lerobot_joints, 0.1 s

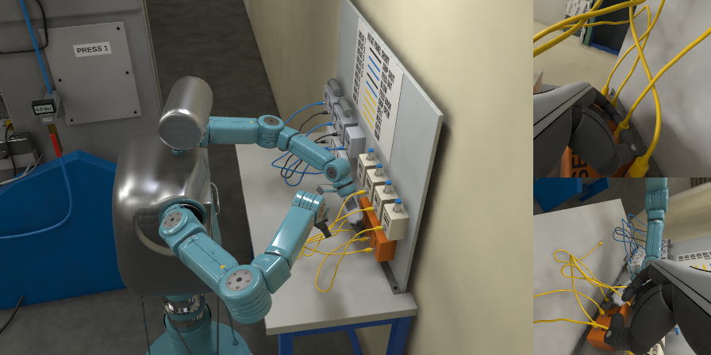R joints 121 67 -101 124 106 -50 -43, 446 -187 261, 47 0 -88, 0 100 0, 12, tips 17 28 106, 18 66 107, 6 43 74. L joints 85 14 -91 64 93 -39 -56, 615 -17 65, 43 -1 -90, 4 100 0, 1, tips 20 -35 105, 18 -58 108, 6 -45 63. Torso joints 317. Base. Camera 157 -1201 1245, 10 79 -61, 99 -14 -2
{"right_j1.pos": 121.3, "right_j2.pos": 67.1, "right_j3.pos": -100.7, "right_j4.pos": 124.0, "right_j5.pos": 106.0, "right_j6.pos": -49.6, "right_j7.pos": -43.4, "right_grip.pos": 12, "right_thumb_x.pos": 17.2, "right_thumb_y.pos": 28.1, "right_thumb_z.pos": 106.4, "right_index_x.pos": 17.7, "right_index_y.pos": 65.9, "right_index_z.pos": 107.1, "right_middle_x.pos": 6.4, "right_middle_y.pos": 43.5, "right_middle_z.pos": 74.1, "left_j1.pos": 84.5, "left_j2.pos": 13.9, "left_j3.pos": -90.7, "left_j4.pos": 64.2, "left_j5.pos": 93.2, "left_j6.pos": -39.0, "left_j7.pos": -56.3, "left_grip.pos": 1, "left_thumb_x.pos": 20.0, "left_thumb_y.pos": -35.4, "left_thumb_z.pos": 104.8, "left_index_x.pos": 18.4, "left_index_y.pos": -57.6, "left_index_z.pos": 107.8, "left_middle_x.pos": 6.3, "left_middle_y.pos": -45.2, "left_middle_z.pos": 62.8, "t1.pos": 316.8, "forward.pos": 0.0, "left.pos": 0.0, "turn_left.pos": 0.0}

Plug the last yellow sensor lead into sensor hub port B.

{"right_j1.pos": 121.1, "right_j2.pos": 67.0, "right_j3.pos": -100.9, "right_j4.pos": 123.9, "right_j5.pos": 105.9, "right_j6.pos": -49.5, "right_j7.pos": -43.4, "right_grip.pos": 12, "right_thumb_x.pos": 17.5, "right_thumb_y.pos": 27.7, "right_thumb_z.pos": 106.2, "right_index_x.pos": 17.7, "right_index_y.pos": 66.0, "right_index_z.pos": 107.2, "right_middle_x.pos": 5.9, "right_middle_y.pos": 43.5, "right_middle_z.pos": 74.2, "left_j1.pos": 85.4, "left_j2.pos": 14.7, "left_j3.pos": -92.2, "left_j4.pos": 66.1, "left_j5.pos": 92.1, "left_j6.pos": -37.5, "left_j7.pos": -53.6, "left_grip.pos": 0, "left_thumb_x.pos": 19.7, "left_thumb_y.pos": -52.7, "left_thumb_z.pos": 95.0, "left_index_x.pos": 22.8, "left_index_y.pos": -40.7, "left_index_z.pos": 96.2, "left_middle_x.pos": 6.3, "left_middle_y.pos": -45.2, "left_middle_z.pos": 63.0, "t1.pos": 317.8, "forward.pos": 0.2, "left.pos": 0.2, "turn_left.pos": 0.0}
